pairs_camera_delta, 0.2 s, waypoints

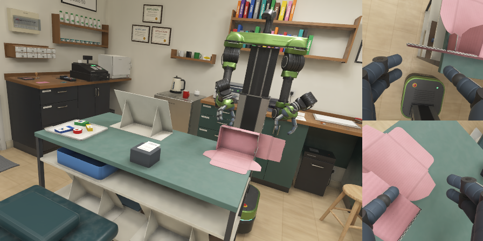R 270 4 1379, -23 90 -38, -82 -39 -42, 69, tips 0 -43 145, 12 42 147, -12 42 147. L 620 58 1377, -36 93 -1, -91 -35 23, 59, tips 0 39 145, 12 -37 146, -12 -37 147. Base. Camera 1439, 12 -95 -29

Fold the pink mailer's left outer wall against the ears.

R: position x=+42 y=-6 z=+21 rotation rx=-2.6 ry=-10.7 rz=+5.4 grip=+1 thumb thumb_x=+0 thumb_y=+0 thumb_z=+0 index index_x=+0 index_y=+0 index_z=+0 middle middle_x=+0 middle_y=+0 middle_z=+0 | L: position x=+0 y=+1 z=+0 rotation rx=+0.0 ry=+0.1 rz=-0.5 grip=-1 thumb thumb_x=+0 thumb_y=+0 thumb_z=+0 index index_x=+0 index_y=+0 index_z=+0 middle middle_x=+0 middle_y=+0 middle_z=+0 | base forward=+0 left=+0 turn_left=+0.0
